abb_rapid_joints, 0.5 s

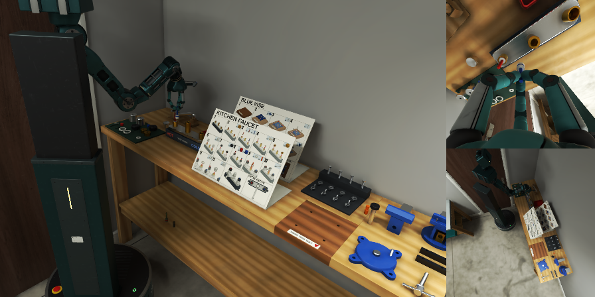R joints 61 28 102 27 -98 147, 347 -383 190, 0 0 -100, -96 29 0, 2, tips 0 -9 152, 9 5 152, -8 5 152. Torso joints 833. Base. Camera -1285 -526 791, 89 -6 -45, -4 -100 5
MoveAbsJ [61.3,27.6,102.1,27.0,-97.8,147.0], vmax, fine, tool0;
g_MoveTo 2.2;
Set_thumb [0.0,-9.0,151.6];
Set_index [8.7,5.0,152.1];
Set_middle [-7.9,4.6,152.0];
Set_torso [832.6];
Set_base [0.0,0.0,0.0];

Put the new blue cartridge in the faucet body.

MoveAbsJ [73.4,37.7,86.2,29.5,-95.1,140.4], vmax, fine, tool0;
g_MoveTo 1.8;
Set_thumb [0.0,4.9,144.0];
Set_index [-10.3,-5.4,139.8];
Set_middle [10.1,-5.4,140.0];
